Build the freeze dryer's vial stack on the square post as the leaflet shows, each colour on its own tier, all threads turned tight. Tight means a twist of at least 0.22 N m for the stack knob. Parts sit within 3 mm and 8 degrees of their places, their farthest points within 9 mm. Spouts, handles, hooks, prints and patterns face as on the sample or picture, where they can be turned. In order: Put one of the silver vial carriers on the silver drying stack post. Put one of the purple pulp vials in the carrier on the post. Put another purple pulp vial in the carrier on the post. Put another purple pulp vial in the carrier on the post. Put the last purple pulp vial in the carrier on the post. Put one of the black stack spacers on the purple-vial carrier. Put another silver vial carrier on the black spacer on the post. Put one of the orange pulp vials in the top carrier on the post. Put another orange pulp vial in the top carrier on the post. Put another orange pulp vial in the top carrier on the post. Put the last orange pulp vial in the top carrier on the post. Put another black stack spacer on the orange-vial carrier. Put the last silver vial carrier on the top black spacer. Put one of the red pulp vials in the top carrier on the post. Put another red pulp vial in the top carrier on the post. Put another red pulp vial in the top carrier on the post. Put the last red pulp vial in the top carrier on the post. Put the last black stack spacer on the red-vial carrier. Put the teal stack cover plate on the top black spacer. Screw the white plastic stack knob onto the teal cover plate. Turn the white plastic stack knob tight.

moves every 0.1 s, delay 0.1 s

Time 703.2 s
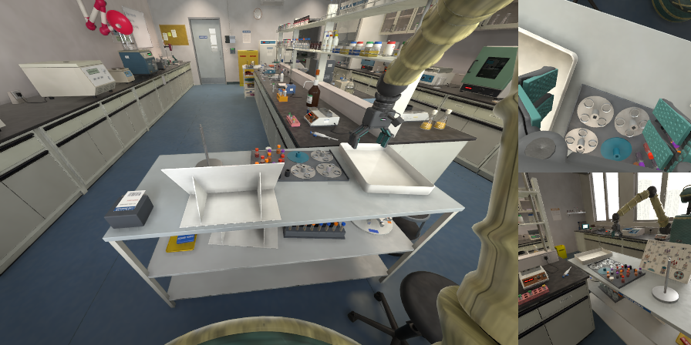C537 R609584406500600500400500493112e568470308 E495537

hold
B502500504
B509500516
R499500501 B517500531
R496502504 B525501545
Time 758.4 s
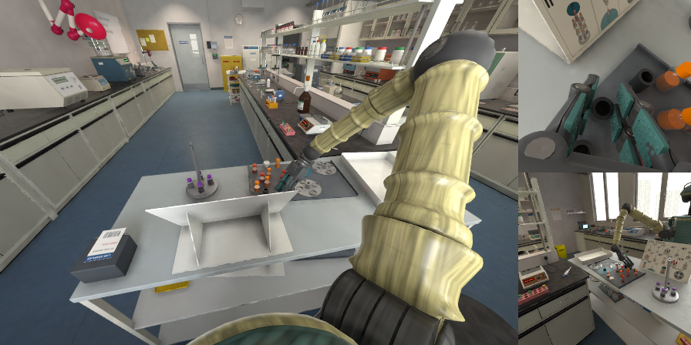C536 R527639405441572463446500584027e598507356 E463536

R499498499
R498493499
R495485500e500492494
R485475502500499500500e493487494
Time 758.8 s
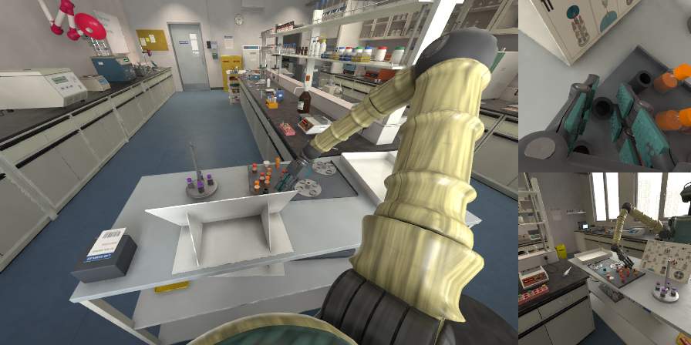C536 R526637405441572463447500585027e598507355 E463536

R473467503500497500500e484484496
R463465505500495499500e477483500
R458466505500494500500e474486503
R457467506500493501500e472488504
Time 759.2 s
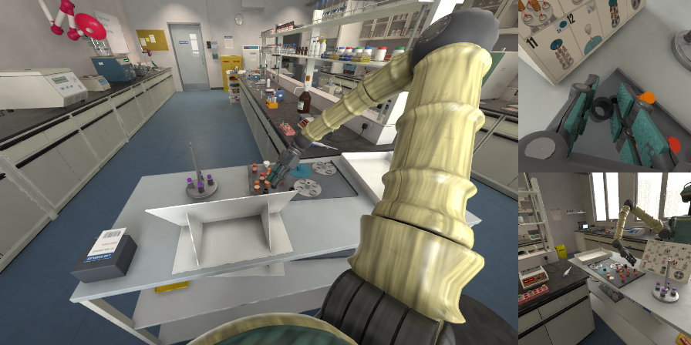C536 R514623407444573460442500582027e592500354 E463536

R458468506500493501500e472490505
R458468506500493500500e472491505
R456468506500493500500e470492505
R456469505500493501500
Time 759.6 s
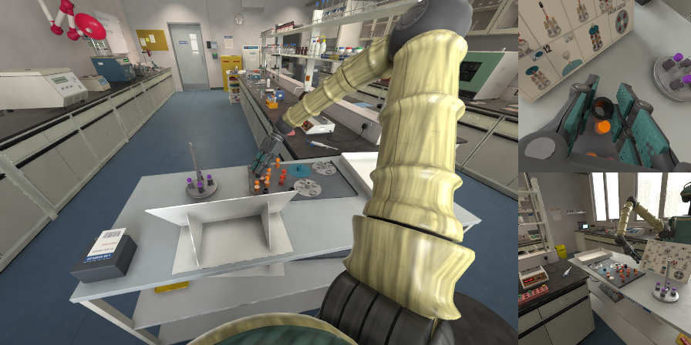C536 R495609410449573454433500574027e579495356 E463536

R456470506500494501500
R457470506500494501500
R456469506500493500500
R456469506500493500500
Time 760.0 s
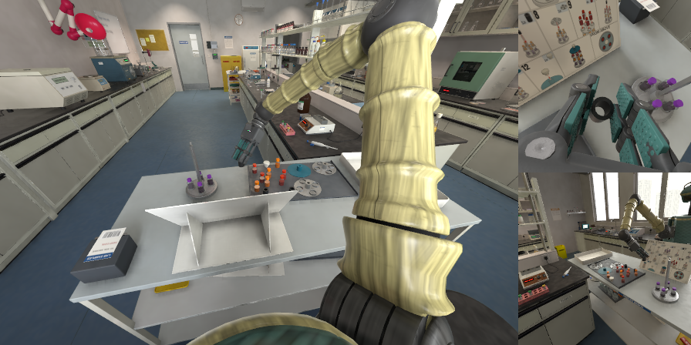C536 R476596413454573449426500567027e564492358 E463536

R456469506500493501500
R456470506500493501500
R456470506500493501500
R455471506500494500500
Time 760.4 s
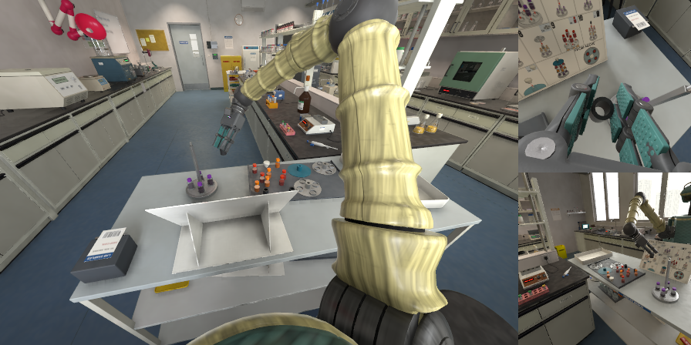C536 R457582416460573444419500558027e548491360 E463536

R455471506500494500500
R454473506500493501500
R454477506500494501500
R457485506500496500500
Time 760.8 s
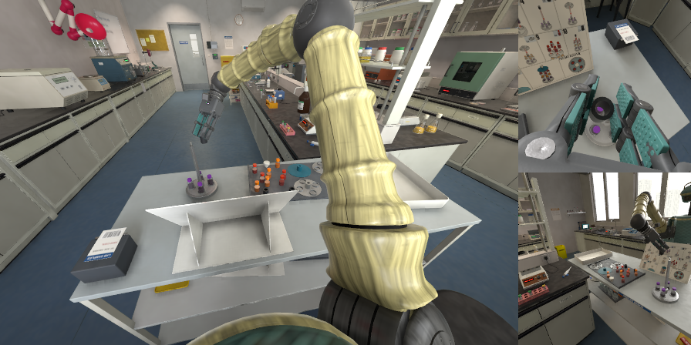C536 R438570420466573441413500550027e530493363 E463536

R463494505500497500500
R477504503
R490510502
R498507501
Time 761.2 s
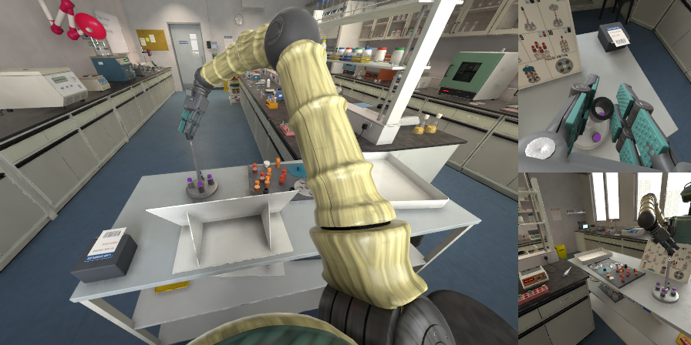C536 R425569421469573439411500546027e516499365 E463536

R500502500
hold
hold
hold
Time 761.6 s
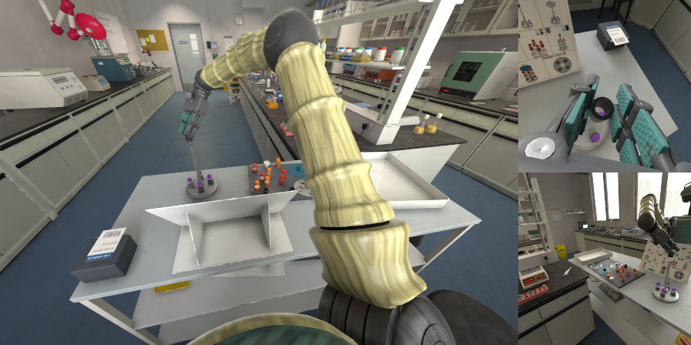C536 R424570422468573439412500547027e515500365 E463536

hold
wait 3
R501503500
R501507500
R500510500
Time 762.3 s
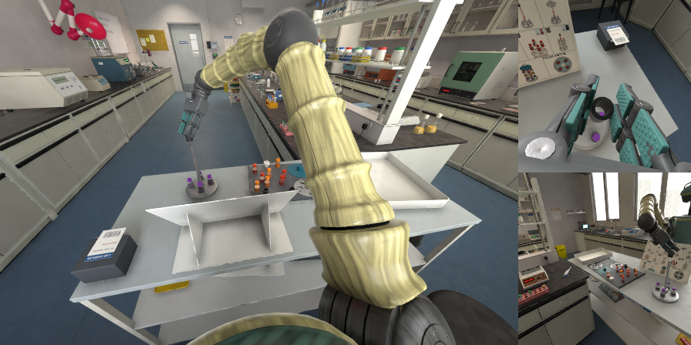C536 R424571422468573439412500547027e515500366 E463536

R499511500
R499511499
R500512499
R500515499
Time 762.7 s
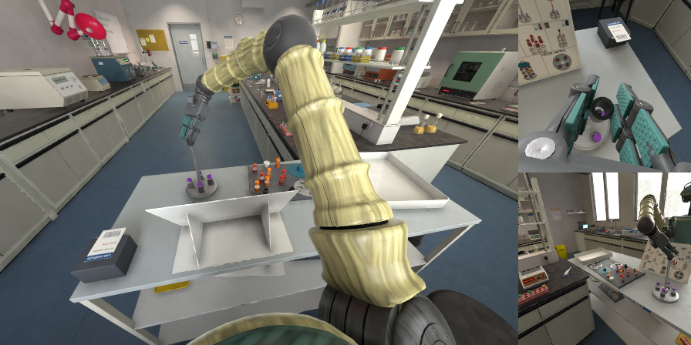C536 R424575422468573439412500547027e515501366 E463536

R500520500
R500528500
R500536500
R500541500
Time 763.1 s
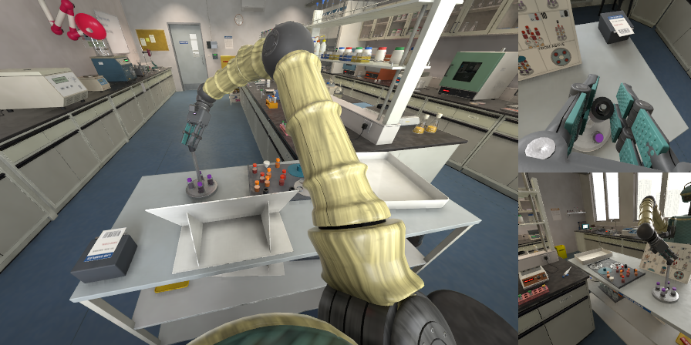C536 R424584422468573439412500547027e514504369 E463536

R499542499
R499542499e499519512
R500541500500500500500e499520512
R501541500
